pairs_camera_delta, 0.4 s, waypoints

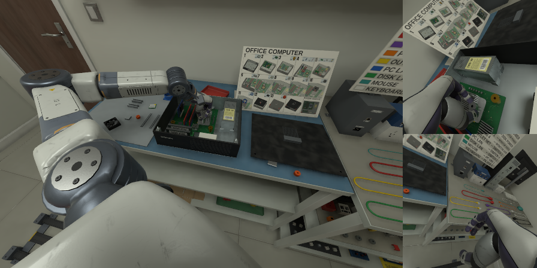R 453 222 233, 0 67 74, 71 -52 47, 37, tips 15 20 124, 24 73 125, 6 73 125, -10 40 66, -22 39 60. L 10 -78 664, 0 68 74, -77 47 -43, 5, tips 16 -33 124, 16 -61 125, 7 -45 63, -10 -42 56, -22 -42 51. Base. Head 45 48. Camera 508, 0 -67 -74

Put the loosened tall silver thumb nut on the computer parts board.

R: position x=+0 y=+0 z=+0 grip=+1 thumb thumb_x=+0 thumb_y=+0 thumb_z=+0 index index_x=+0 index_y=+0 index_z=+0 middle middle_x=+0 middle_y=+0 middle_z=+0 ring ring_x=+0 ring_y=+0 ring_z=+0 little little_x=+0 little_y=+0 little_z=+0 | L: position x=+0 y=+0 z=+0 rotation rx=+0.3 ry=-30.8 rz=-33.3 grip=-5 thumb thumb_x=+3 thumb_y=-15 thumb_z=-5 index index_x=+2 index_y=+12 index_z=-4 middle middle_x=+0 middle_y=+0 middle_z=+0 ring ring_x=+0 ring_y=+1 ring_z=+0 little little_x=+1 little_y=+1 little_z=+0 | base forward=+0 left=+0 turn_left=+0.0 | head pan=-0.1 tilt=+0.0
